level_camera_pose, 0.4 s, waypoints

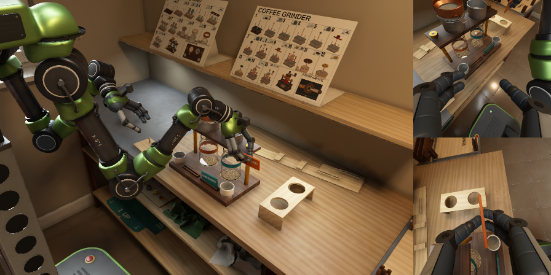R 135 585 844, 44 82 -35, -71 9 -69, 0, tips 0 -7 144, 12 8 146, -12 9 146. L -234 559 1015, 70 71 -11, -16 1 -99, 62, tips 0 40 146, 12 -39 146, -12 -39 146. Base. Camera 1623, 0 52 85, 100 0 0
R534646461544582465429509431000t500500500i500500500m500500500 L442640504570571489484501401062t500500500i500500500m500500500 B500500500

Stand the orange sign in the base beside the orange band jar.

R534646461544583465429509431000t500525485i500475486m500476486 L442640504570571489484501401063 B502619469
